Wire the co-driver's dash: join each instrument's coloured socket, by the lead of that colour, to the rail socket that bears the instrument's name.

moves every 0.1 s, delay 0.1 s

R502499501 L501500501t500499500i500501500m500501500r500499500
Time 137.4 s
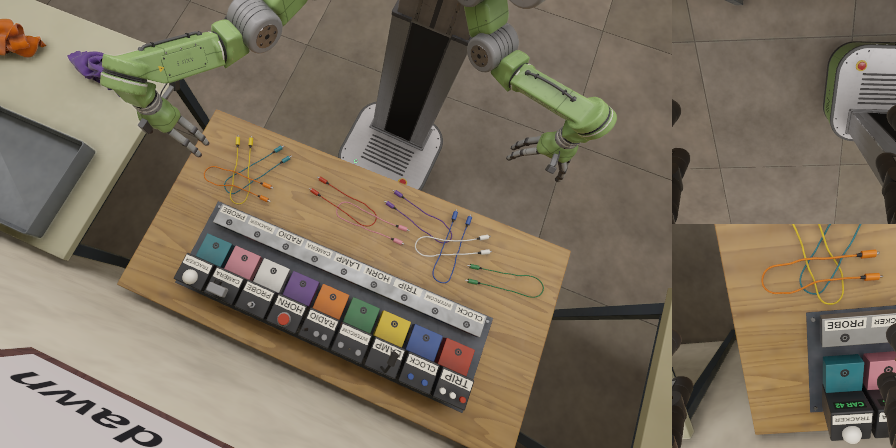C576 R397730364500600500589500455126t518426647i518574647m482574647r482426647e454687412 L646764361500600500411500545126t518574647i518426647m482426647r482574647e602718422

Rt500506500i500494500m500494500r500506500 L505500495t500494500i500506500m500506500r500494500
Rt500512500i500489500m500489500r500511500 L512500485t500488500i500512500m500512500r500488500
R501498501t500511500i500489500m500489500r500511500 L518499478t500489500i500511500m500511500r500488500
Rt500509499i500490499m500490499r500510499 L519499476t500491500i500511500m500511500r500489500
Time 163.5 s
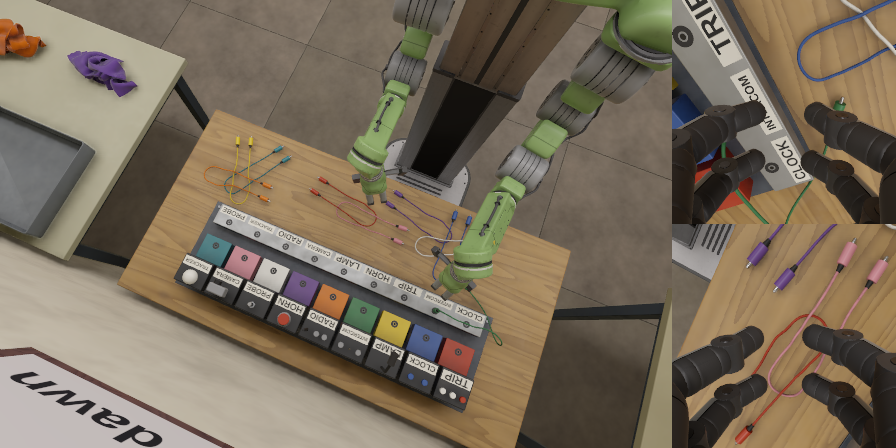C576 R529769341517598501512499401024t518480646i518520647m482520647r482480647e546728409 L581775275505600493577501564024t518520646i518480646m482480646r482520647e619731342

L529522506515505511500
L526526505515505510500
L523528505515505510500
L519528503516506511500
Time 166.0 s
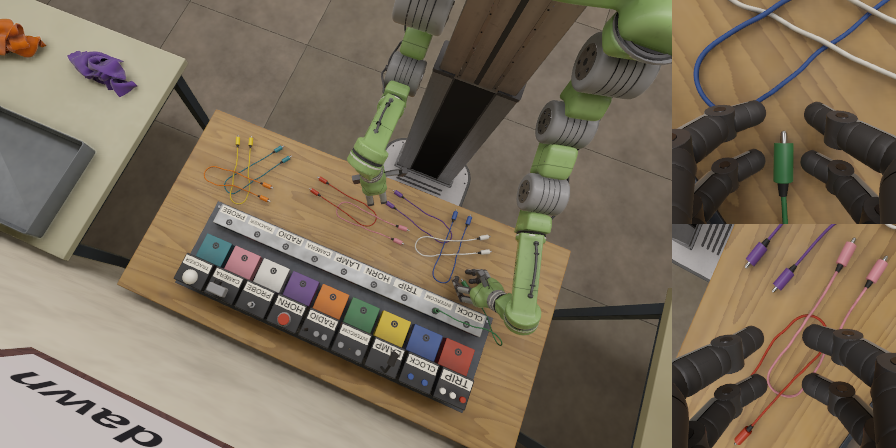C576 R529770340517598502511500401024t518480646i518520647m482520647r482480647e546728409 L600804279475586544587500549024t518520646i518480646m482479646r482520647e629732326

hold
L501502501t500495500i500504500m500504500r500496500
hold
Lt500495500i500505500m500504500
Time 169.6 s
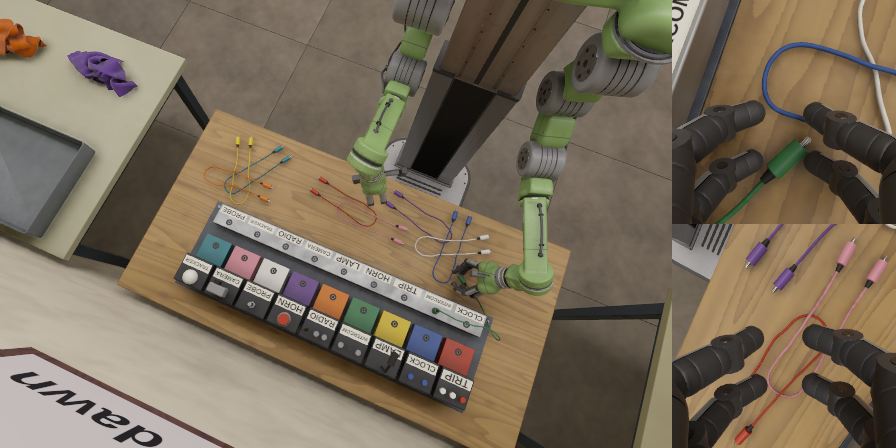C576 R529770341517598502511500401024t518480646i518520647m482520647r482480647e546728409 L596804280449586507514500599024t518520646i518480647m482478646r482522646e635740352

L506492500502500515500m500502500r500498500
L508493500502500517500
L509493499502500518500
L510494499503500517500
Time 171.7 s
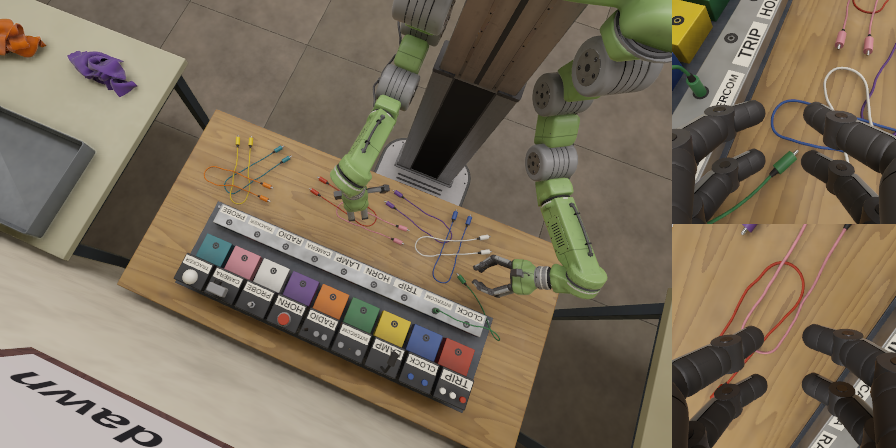C576 R513770329510600502512501401024t518480646i518520647m482520647r482480647e539725395 L602776279427568510514500599024t518520646i518480647m482480647r482520647e639736350

R470499508499500505500 L499487501
R474500509499500505500
R479500507499500505500 L500499502500501500500
R484500506500501504500
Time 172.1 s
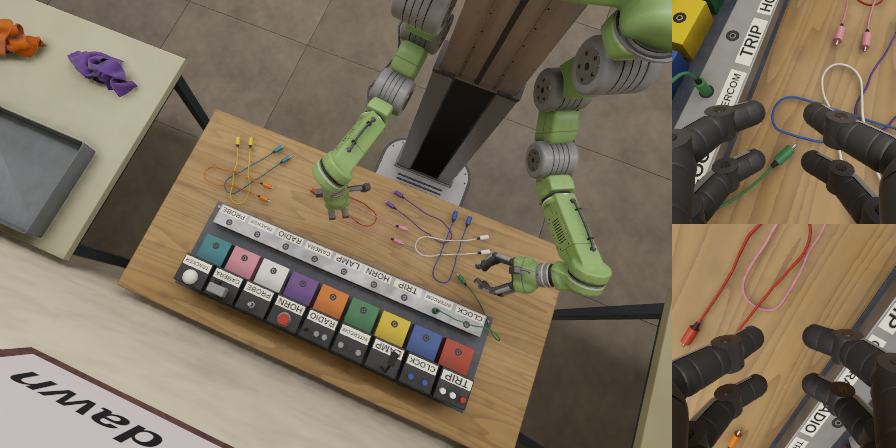C576 R500770331504600500512500401024t518480646i518520647m482520647r482480647e537726394 L602770280434574510514499599024t518520646i518480647m482480647r482520647e638733350

R492499504
R497500502500500501500
R500499501
hold
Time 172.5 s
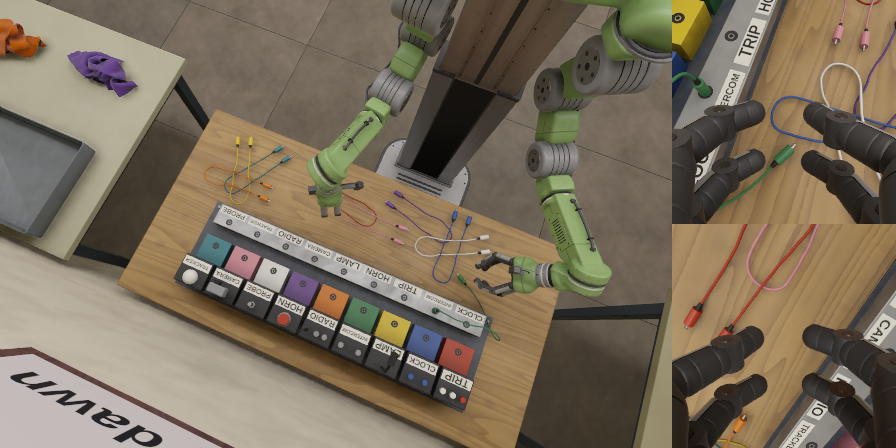C576 R495770332500600500511500401024t518480646i518520647m482520647r482480647e536727394 L602770280434574510514499599024t518520646i518480647m482480647r482520647e638733350

hold
hold
B504502500
B514507500
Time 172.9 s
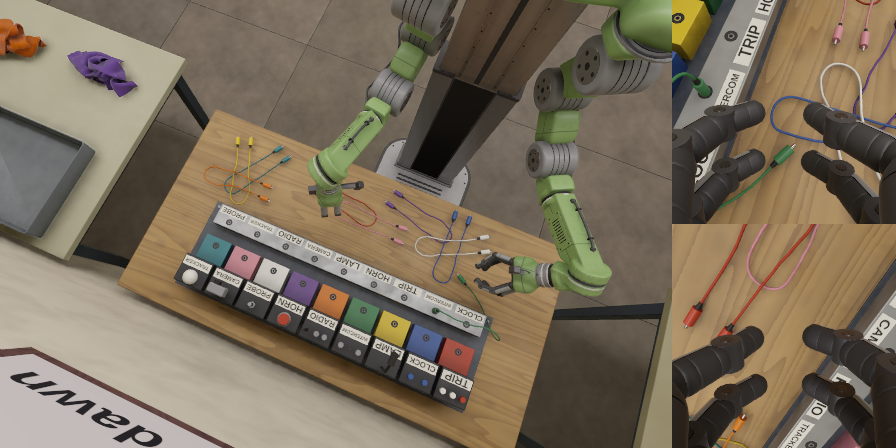C576 R495770332500600500511500401024t518480646i518520647m482520647r482480647e536727394 L602770280434574510514499599024t518520646i518480647m482480647r482520647e638733350

B527514501
B538519501
B544522501
B544522501
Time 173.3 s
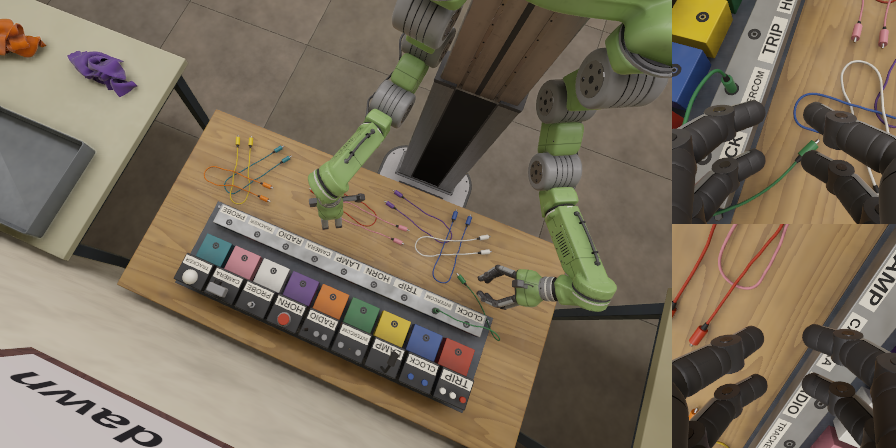C576 R496770320500600500511500401024t518480646i518520647m482520647r482480647e537727383 L603769268434574509514500599024t518520646i518480647m482480647r482520647e639733339

B536518501
B522511500
hold
hold
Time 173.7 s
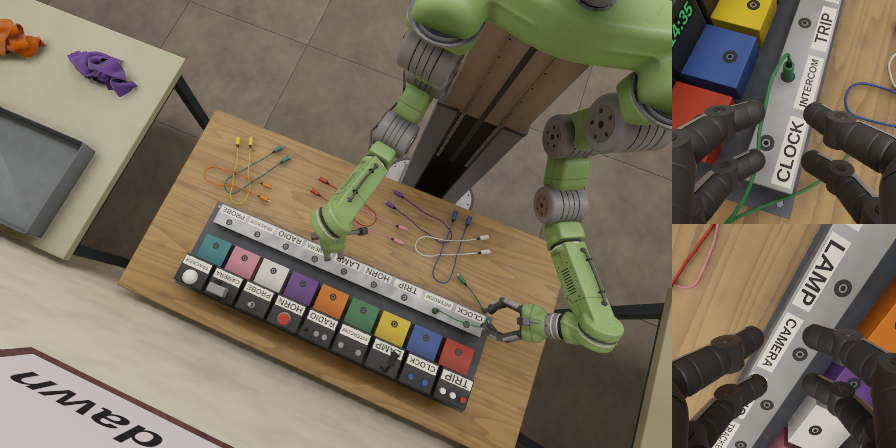C576 R497770302500600501512501401024t518480646i518520647m482520647r482480647e538727367 L604771250434574511514498599024t518520646i518480647m482480647r482520647e640733323

hold
hold
hold
hold
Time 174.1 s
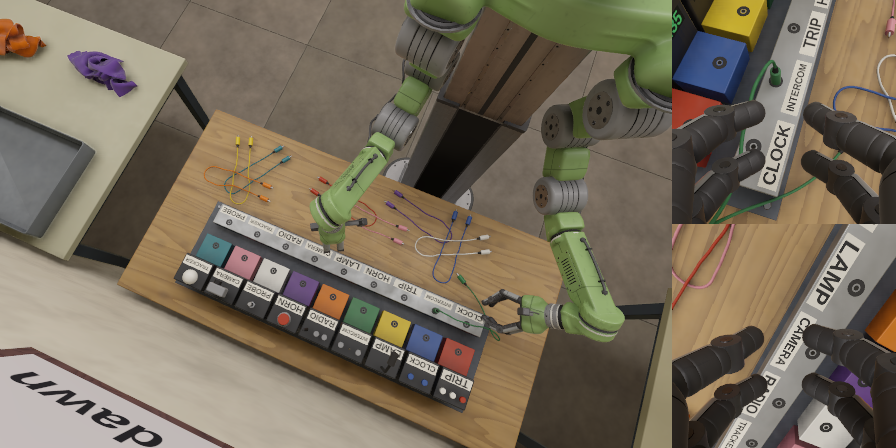C576 R497769306500600499511499401024t518480646i518520647m482520647r482480647e538727367 L604769255434574509514500599024t518520646i518480647m482480647r482520647e640733324

hold
L501499501
hold
hold
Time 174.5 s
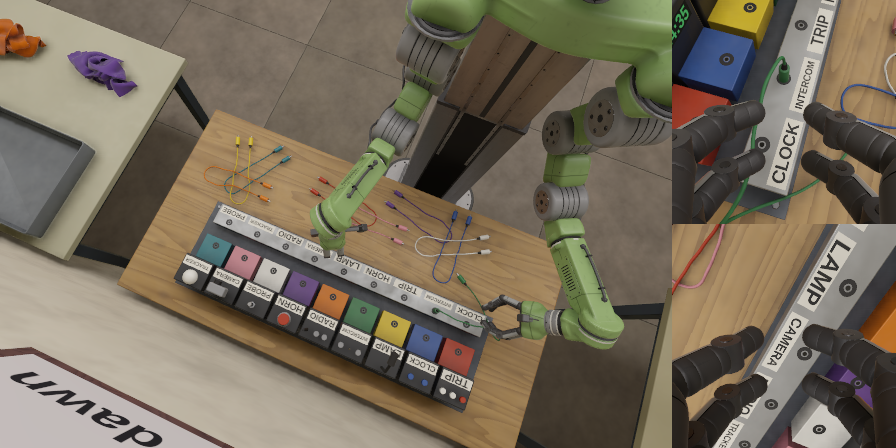C576 R497770304500600500512500401024t518480646i518520647m482520647r482480647e538727367 L604770252434574510514499599024t518520646i518480647m482480647r482520647e640733323

L498499513500505502500e500504502
L496501522501511503500
L495504527501515504500
L495506528501517505500
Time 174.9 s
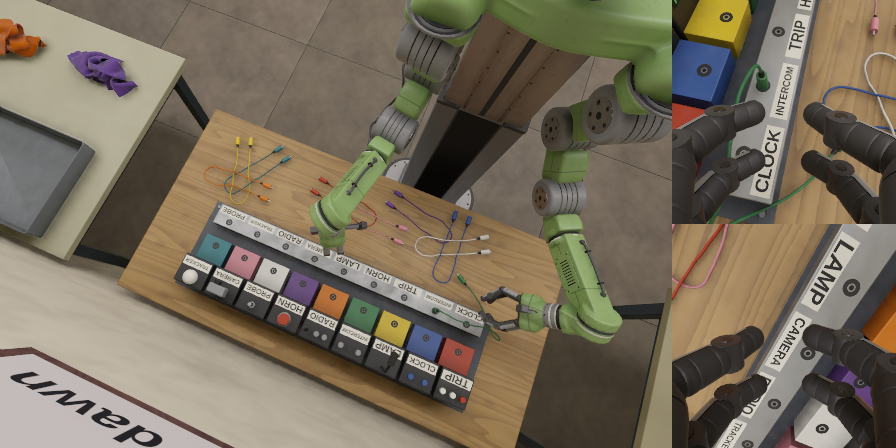C576 R497770305500600500511500401024t518480646i518520647m482520647r482480647e538728367 L603770259433572517524499597024t518520646i518480647m482480647r482520647e640734324

L496512527502518505500
L497516524503518505500
L497521520503517505500
L498525517503517505500
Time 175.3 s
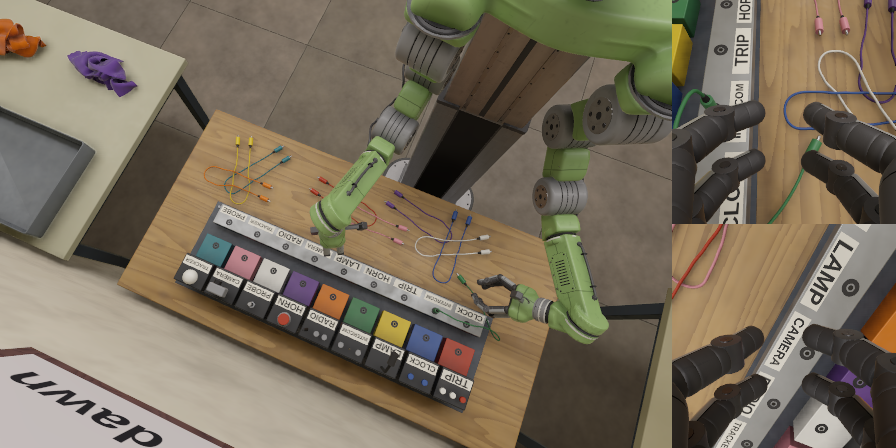C576 R497770305500600500512500401024t518480646i518520647m482520647r482480647e538728367 L601776269435567535547499588024t518520646i518480647m482480647r482520647e640732325

L498527514503517504500
L498527512503518504500
L498526511503518504500
L499525511503517504500
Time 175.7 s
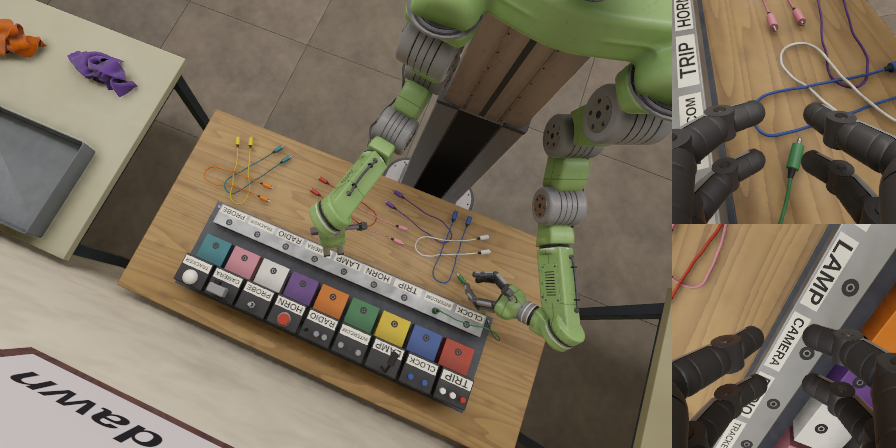C576 R497770304500600500512500401024t518480646i518520647m482520647r482480647e538728367 L600787275442561554567499574024t518520646i518480647m482480647r482520647e639733318

L499521509503515503500
L500517507502512502500
L500509504501508501500
L500503502
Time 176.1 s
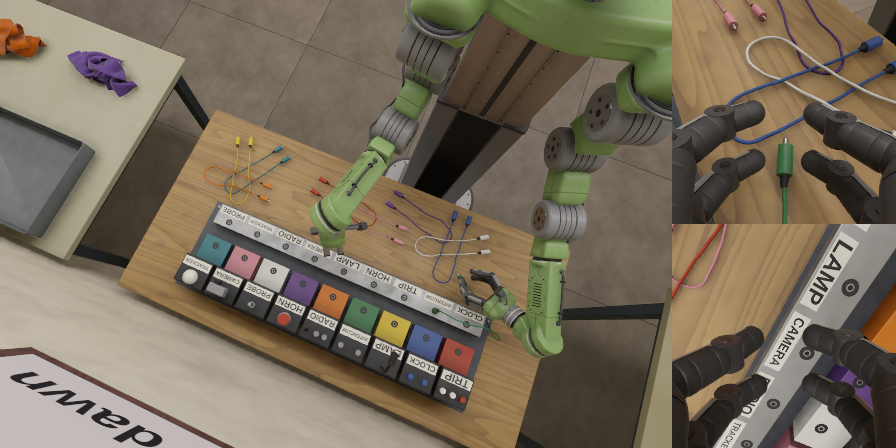C576 R497770304500600500512500401024t518480646i518520647m482520647r482480647e538728367 L600795279451555567581500559024t518520646i518480647m482480647r482520647e636732309

hold
hold
L502507501t500498500i500503500m500503500r500497500
L503514499t500497499i500505498m500505498r500495498e500505495
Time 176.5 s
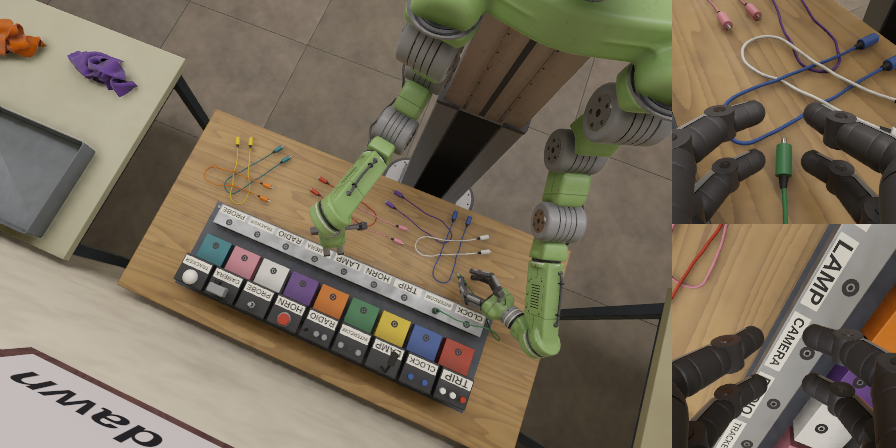C576 R497770305500600500512500401024t518480646i518520647m482520647r482480647e538728367 L600795279452555568582500558024t518519646i518480647m482480647r482520647e636732308

L503517499t500489496i500517494m500517494r500483494e500503493
L502516499499499499500t500499500i500502500m500502500r500498500e500502494
L501514500t500493498i500510497m500510497r500490497
L501510501t500504502i500493503m500493503r500507503
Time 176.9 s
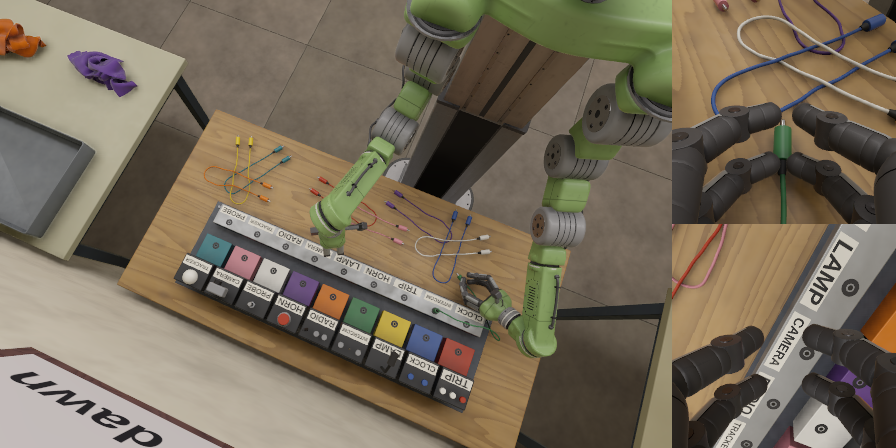C576 R497770304500600500512500401024t518480646i518520647m482520647r482480647e538728367 L601803278452556568581499558008t518513645i518489644m482489644r482511644e636733305

L500505501499500500500t500503502
Lm500493503r500508503
Lt500502501r500504502
Lm500496501r500504501
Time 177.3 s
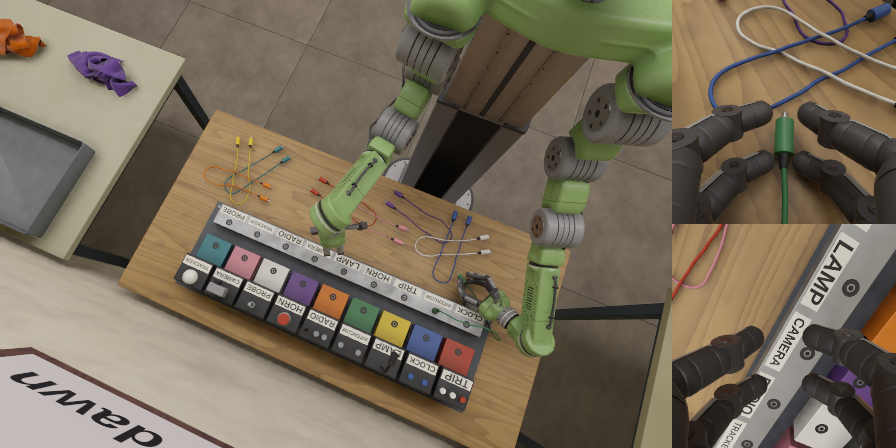C576 R497770305500600500512500401024t518480646i518520647m482520647r482480647e538728367 L601804278452556567581500558016t518516647i518484646m482486646r482514646e636735305

Lm500496501r500503501
L500501503500501500500
Lr500504501
L501502503m500496502r500504502
L500503503t500497500i500502500m500500501r500500501e499498497
Lt500495500i500505500m500503501r500497501
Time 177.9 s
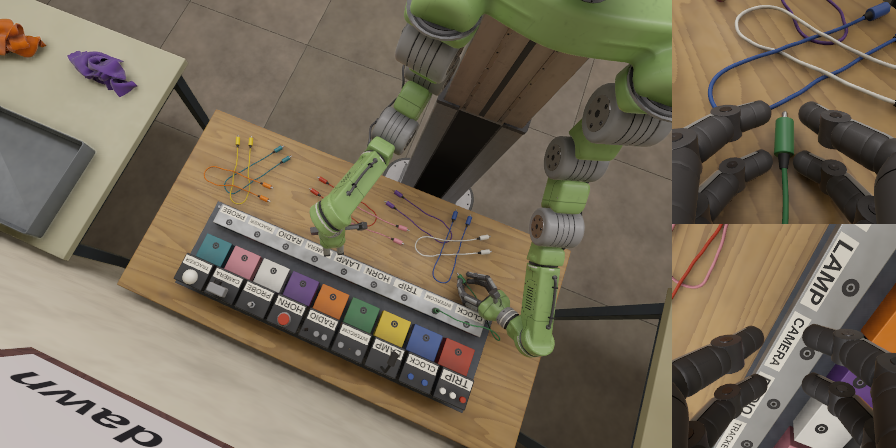C576 R497770305500600500512500401024t518480646i518520647m482520647r482480647e538728367 L601804278452556567582500557017t518517647i518484646m482485646r482515646e636735305

Lt500495500m500504501
Lt500495500i500505500m500504500r500496500
Lt500495500i500505500m500506500r500494500
Lt500495500i500505500
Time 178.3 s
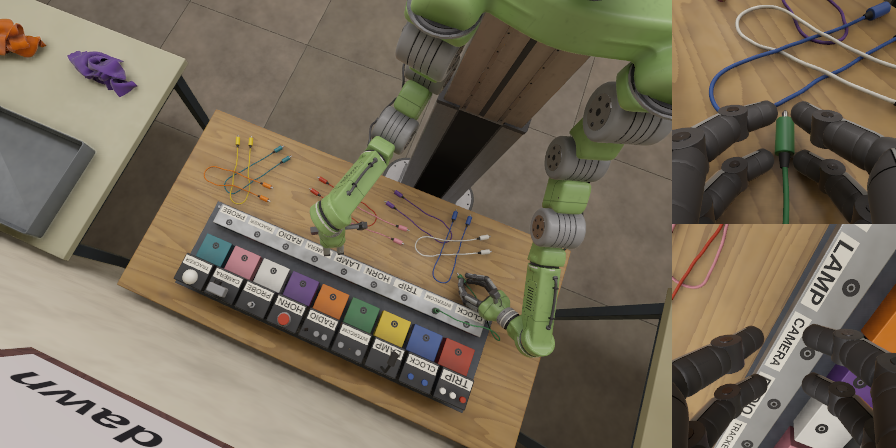C576 R497770305500600500512500401024t518480646i518520647m482520647r482480647e538728367 L601804278453557567582500557007t518511647i518488647m482486647r482515647e636733304

Lt500495500i500505500m500507499
Li500505500m500508499r500493499
Lr500492499
L500504504m500506499
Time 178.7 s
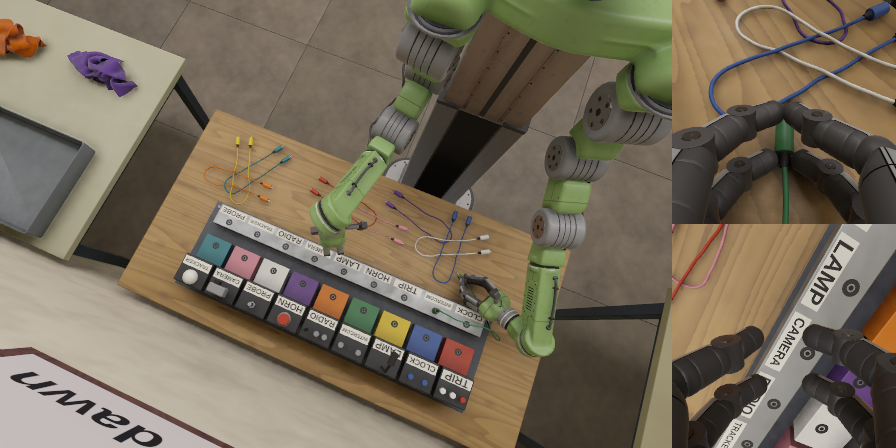C576 R497770305500600500512500401024t518480646i518520647m482520647r482480647e538728367 L601804278453557567582500557000t518506647i518492647m482490647r482513647e636733304

Lm500502499
Lt500496498i500505498m500505498r500495498
Lt500494498i500508497m500508497r500492497
Lm500508497
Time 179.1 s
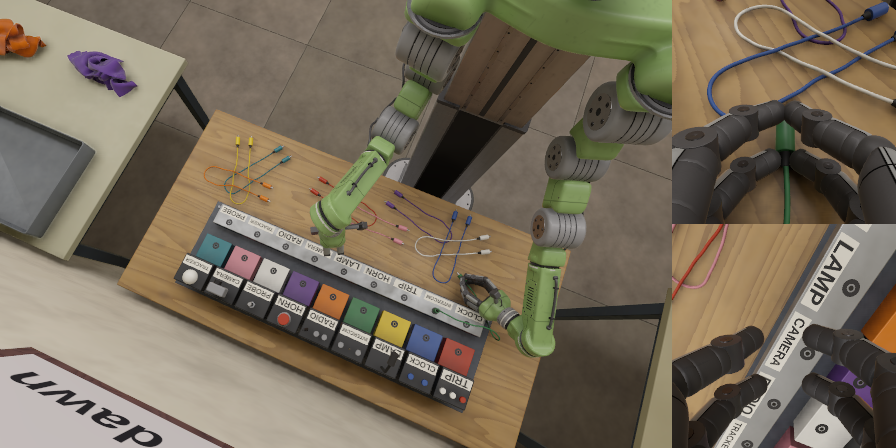C576 R497770305500600500512500401024t518480646i518520647m482520647r482480647e538728367 L602804278453557568582500557000t518506647i518493648m482491647r482512648e636733304

L499502503t500495498
L499501503
Lt500491495i500514493m500513494r500486494
Lt500481489i500528483m500526485r500472485
